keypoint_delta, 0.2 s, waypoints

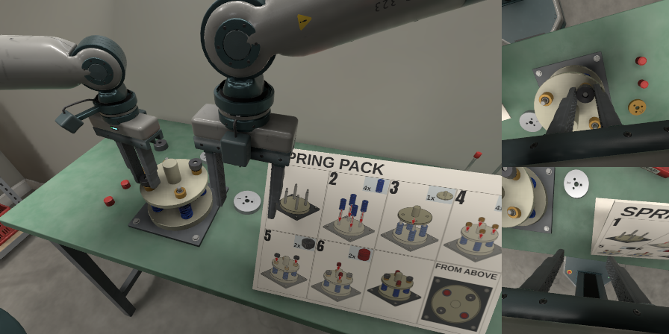R -7 317 265, 0 100 0, 96 0 -29, 80. L -240 389 397, 0 100 0, -92 0 38, 32. Base. Head 17 41. Camera 524, 0 66 75, 100 0 0

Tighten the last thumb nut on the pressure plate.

R500500500 L500500500491500505510500496 B500500500
